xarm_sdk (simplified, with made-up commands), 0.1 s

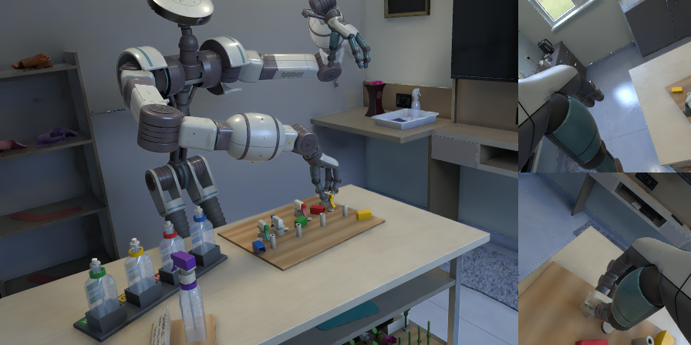R 629 115 60, 0 0 -100, 6 100 0, 10, tips 21 44 153, 33 74 154, 9 74 155. L 544 365 468, 0 0 -100, -100 0 0, 119, tips 21 14 152, 30 -130 154, 6 -130 154. Base. Camera 1637 -1059 656, -72 63 -31, 68 73 -9
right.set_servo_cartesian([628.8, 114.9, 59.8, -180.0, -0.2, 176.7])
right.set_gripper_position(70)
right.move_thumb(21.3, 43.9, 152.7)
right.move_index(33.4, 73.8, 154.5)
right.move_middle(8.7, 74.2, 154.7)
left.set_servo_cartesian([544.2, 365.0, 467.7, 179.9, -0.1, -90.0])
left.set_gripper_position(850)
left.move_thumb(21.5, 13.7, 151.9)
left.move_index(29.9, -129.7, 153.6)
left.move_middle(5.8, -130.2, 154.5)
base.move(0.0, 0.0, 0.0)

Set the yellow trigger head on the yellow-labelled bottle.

right.set_servo_cartesian([629.5, 110.3, 65.3, -179.9, -0.2, 176.7])
right.set_gripper_position(0)
right.move_thumb(25.6, 76.4, 138.3)
right.move_index(30.6, 56.6, 147.5)
right.move_middle(7.7, 57.9, 146.3)
left.set_servo_cartesian([544.2, 364.9, 467.8, 179.9, -0.1, -90.0])
